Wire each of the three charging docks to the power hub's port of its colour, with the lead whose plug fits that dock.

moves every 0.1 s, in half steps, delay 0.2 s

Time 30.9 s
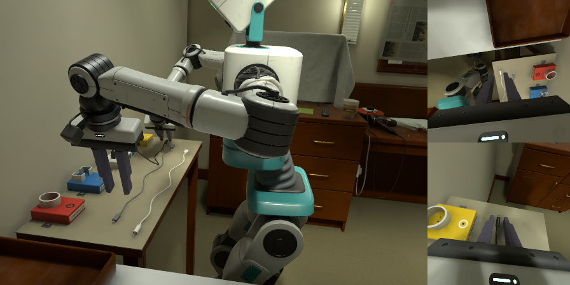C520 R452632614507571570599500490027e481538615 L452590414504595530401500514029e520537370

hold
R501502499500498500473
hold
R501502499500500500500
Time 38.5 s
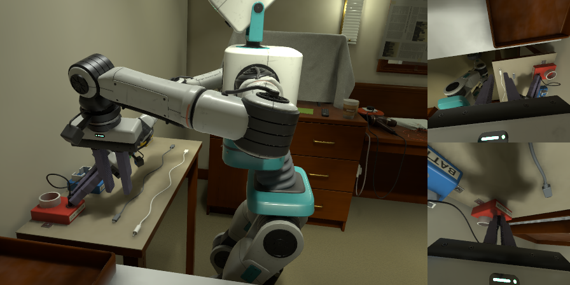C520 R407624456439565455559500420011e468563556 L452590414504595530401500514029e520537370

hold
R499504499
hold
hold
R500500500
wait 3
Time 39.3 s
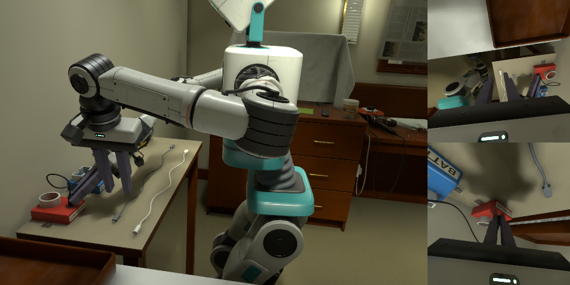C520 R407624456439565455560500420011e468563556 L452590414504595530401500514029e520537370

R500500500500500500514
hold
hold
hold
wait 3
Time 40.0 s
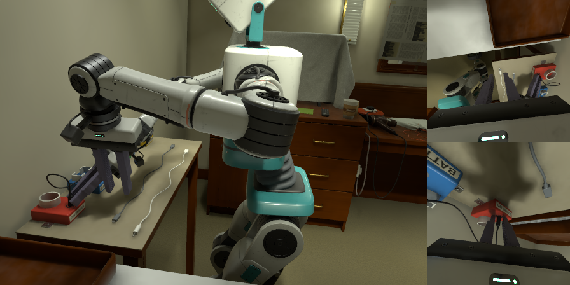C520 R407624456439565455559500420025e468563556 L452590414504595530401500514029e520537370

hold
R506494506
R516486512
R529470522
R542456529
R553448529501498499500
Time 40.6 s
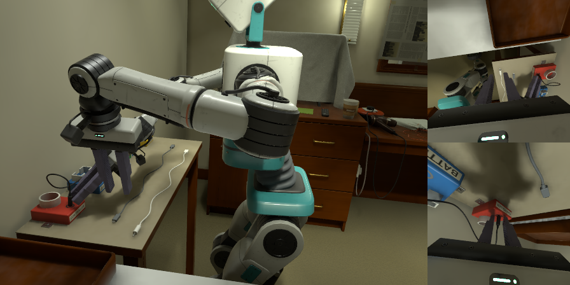C520 R409621458439565455560500420025e467562561 L452590414504595530401500514029e520537370

R560444527503498497500
R564442523506496497500e491458527
R567446523508494497500
R560458541510492496500
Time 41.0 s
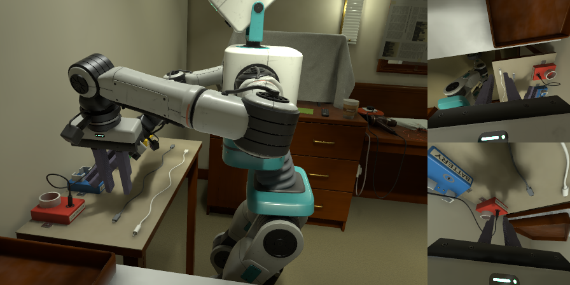C520 R421609464440566455561501421025e466555569 L452590414504595530401500514029e520538370

R548474565508490494500
R540486585508488494500
R536492595511488494500e518470594
R533494598511488494500e525462596
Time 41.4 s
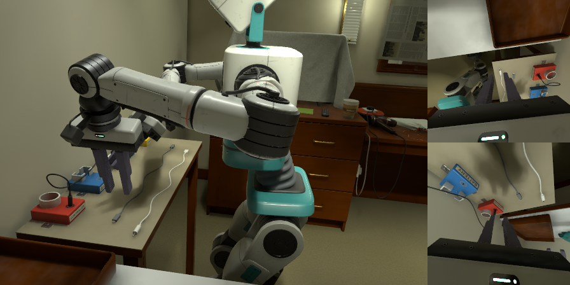C520 R434601475445570455566504425025e466549583 L452590414504595530401500514029e520538370

R533496598510488493500
R533496601510488493500
R533494601511486494500
R533494601511486494500e563466591
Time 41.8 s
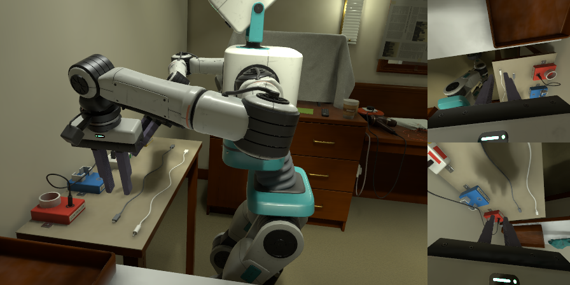C520 R441599497452576456573506432025e474542604 L452590414504595530401500514029e520538370

R533494601511488494500
R533494601511488494500
R533496601510488493500 L500502500
R533494601510488493500 L497506506494500500500
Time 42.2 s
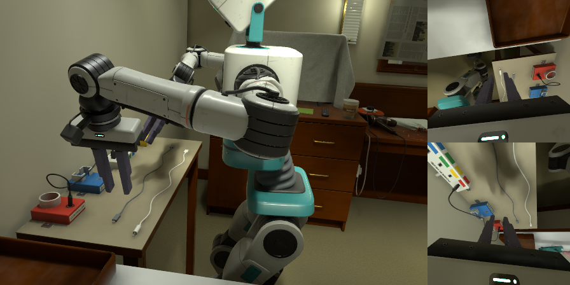C520 R449598519459581457579509440025e490537624 L452590414504595530401500514029e520538370

R533494601511488494500 L495510514487500502500
R533494601510486493500e604494553 L489518526476500505500
R533494601510486493500e606496543 L485526536469500506500
R533494601508486494500 L484530543465500505500
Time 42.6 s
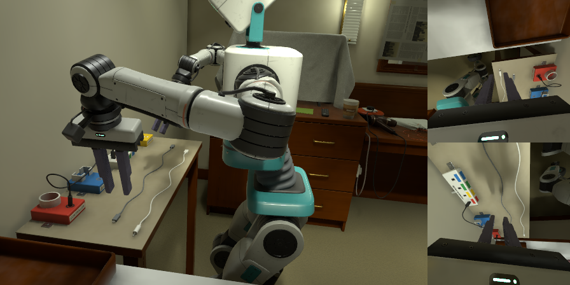C520 R456596541466585460585509448025e512535638 L451592416503597524401500514029e516538370

R532494600507486493500 L484530543463500504500
R531492601507486493500 L483528541463500506500
R532492603507486493500 L484528543463500506497
R533494601508486491500 L484528543463500506500
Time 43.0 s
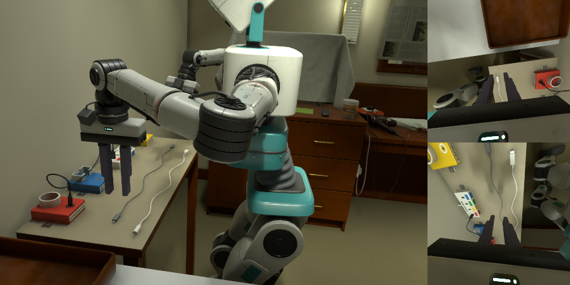C520 R463595563474589461590508458025e535538644 L448599425499600496401500514029e497543375

R533494601510486493500 L483526544463502506500e400516564
R533494601507486493500 L483526544465502505500e403502576
R533492604507486493500 L483524544463500506500e406494587
R533492604508486494500 L484528546463500506500e410490602
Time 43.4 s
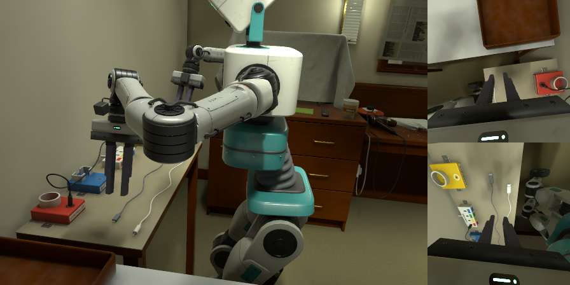C520 R472593588484592464595505470025e551540644 L444605436494593465401500515026e475547390

R533494601507486493500 L484532548465500505500e419484611
R532494597507488493500 L484538551466500504500e429486620
R527494590508488494500 L483540550468502505500e443492623
R520494569507490496500 L487532540477502503500e464496598
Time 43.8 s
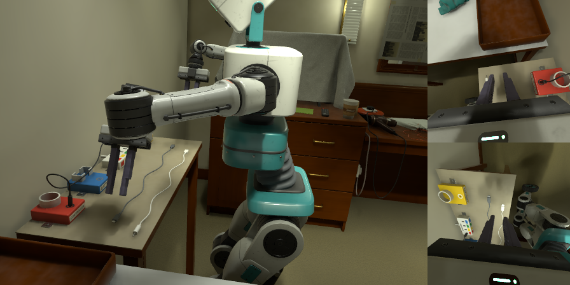C520 R478591608491594466598502479025e558541643 L440611445491581443401500515026e456544414

R514496544504494496500 L492520526487500502500e482496563
R508498521 L497510511496500502500e492494531
Le499498507
hold
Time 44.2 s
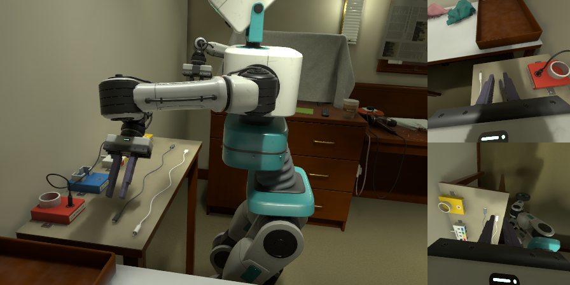C520 R483590621496595469599500485025e559542642 L438617452490570430401500515026e451543430

L500500500
L501502501
L500514500500502500500e497494511
L500528500e496488516
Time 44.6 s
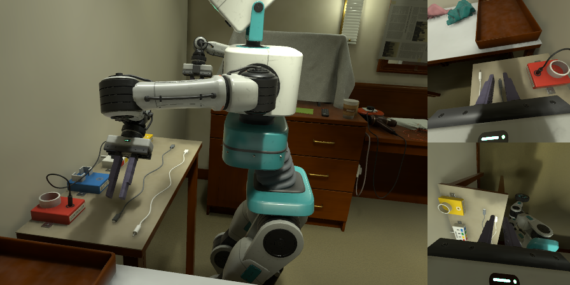C520 R483590621496595469599500485025e559541642 L438618453489571430401500515026e451543430

L499544501e495492526
L499554501e495504528
L500548500501502499500
L500534500501502499500
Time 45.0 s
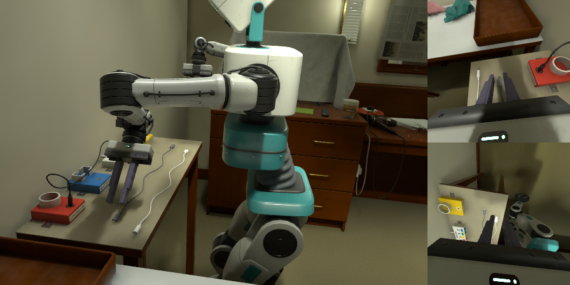C520 R483590621496595469599500485025e559542642 L438625453489571430401500516026e450542435

L501520499
L500512500
L500506500
L500502500
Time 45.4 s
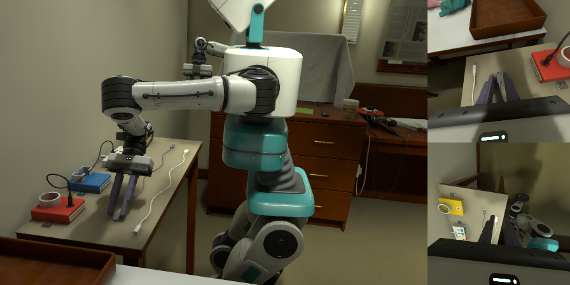C520 R483590621496595469599500485025e559542642 L438632452488571430401500517026e450545436

L500502500500500500474
hold
hold
hold
hold
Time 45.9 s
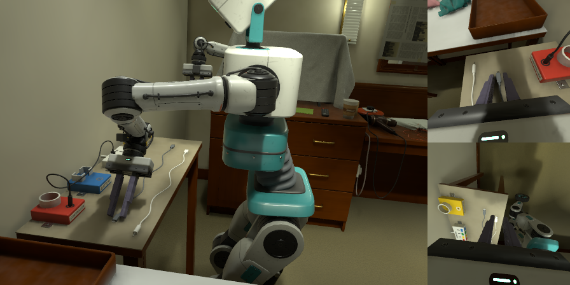C520 R483590621496595469599500485025e559542642 L438632453488571430401500517013e450545436

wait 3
L500492500
L500480500
L497464503507500498500
L496452507513500498500
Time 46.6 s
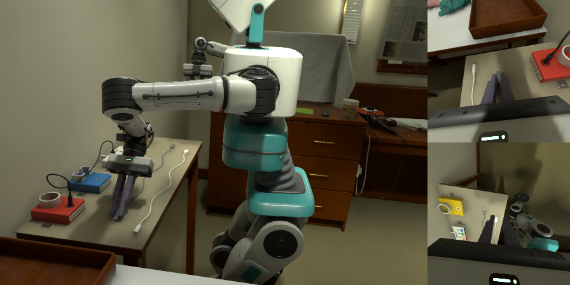C520 R483590621496595469599500485025e559542642 L438631453488571430401500517012e450544436

L495452511523500497500
L492456517530498495500
L491456521534498494500
L489458523535500495500
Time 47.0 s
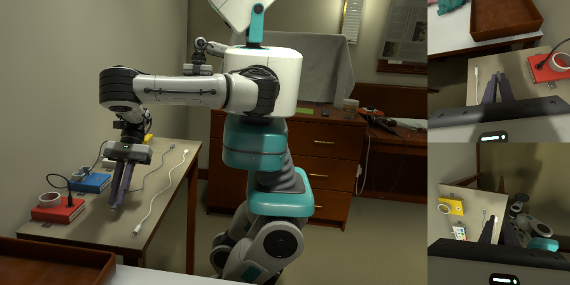C520 R483590621496595469599500485025e559542642 L437621455489580441401500517012e452536425

L486464526535500495500
L485472530534500494500
L482480536535500495500
L480490539537500494500
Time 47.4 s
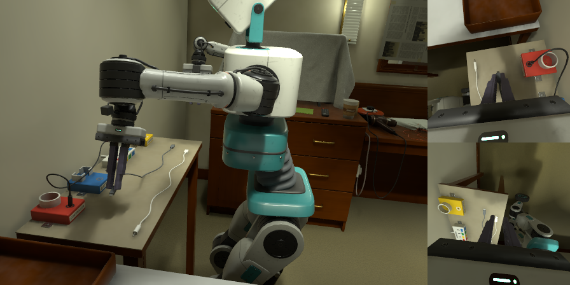C520 R483590621496595469599500485025e559542642 L434613460493593464401499516012e457532413

L478494540537500494500
L477494542537500494500
L478494543535498495500
L478494543535498495500
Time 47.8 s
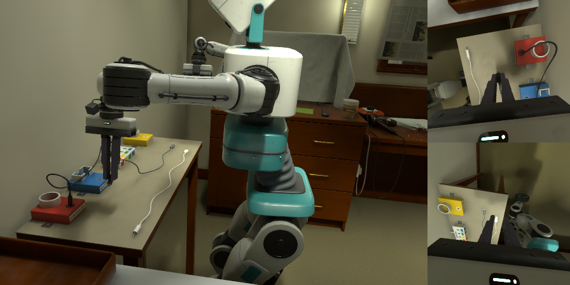C520 R483590621496595469599500485025e559542642 L429610469498600491401500516012e461534406

L475492543538500495500e511512483
L477490542538500495500e510516484
L478488543535500495500e510524484
L478490543535500495500e507524490
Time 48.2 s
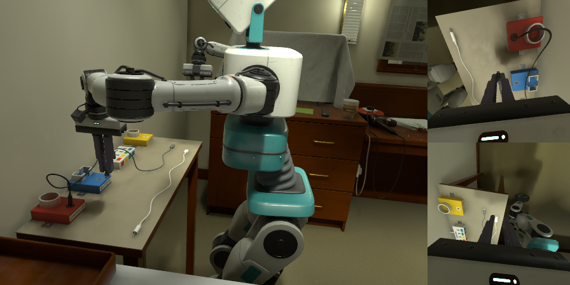C520 R483590621496595469599500485025e559542642 L424608479503598520401500516012e463538402

L477490542537500494500
L477492542537500494500
L478506537534500494500
L480520533532498495500
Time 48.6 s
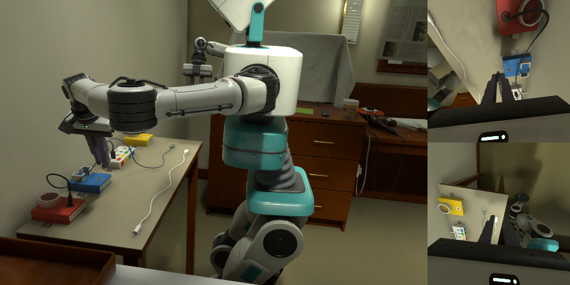C520 R483590621496595469599500485025e559542642 L419606488507589546401500516012e464544401

L481536529528498497500
L484546523524500498500
L488540516518500498500
L490526510510498498500
